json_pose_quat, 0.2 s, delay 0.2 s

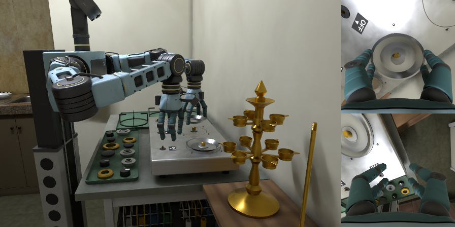R 428 -275 1034, -1 0 -100, -28 -96 0, 46, tips 19 -31 131, 19 31 131, -19 30 131, -19 -30 131. L 515 24 1002, -1 1 -100, 66 75 0, 103, tips 18 59 131, 19 -60 132, -19 -61 132, -19 59 132. Base. Camera 462 -1058 1302, -4 97 -25, 100 4 -2
{"right": {"position": [0.428, -0.275, 1.034], "rotation": [0.000, -0.990, 0.143, 0.005], "gripper": 0.046, "thumb": [0.019, -0.031, 0.131], "index": [0.019, 0.031, 0.131], "middle": [-0.019, 0.030, 0.131], "ring": [-0.019, -0.030, 0.131]}, "left": {"position": [0.515, 0.024, 1.002], "rotation": [0.006, -0.353, -0.936, -0.002], "gripper": 0.103, "thumb": [0.018, 0.059, 0.131], "index": [0.019, -0.060, 0.132], "middle": [-0.019, -0.061, 0.132], "ring": [-0.019, 0.059, 0.132]}, "base": [0.000, 0.000, 0.000]}

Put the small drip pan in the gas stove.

{"right": {"position": [0.427, -0.274, 1.034], "thumb": [0.019, -0.030, 0.131], "middle": [-0.019, 0.031, 0.132], "ring": [-0.019, -0.031, 0.132]}, "left": {"position": [0.515, 0.014, 0.982], "rotation": [0.002, -0.353, -0.935, 0.001], "gripper": 0.088, "thumb": [0.018, 0.055, 0.132], "index": [0.019, -0.052, 0.133], "middle": [-0.019, -0.055, 0.133], "ring": [-0.019, 0.053, 0.133]}}
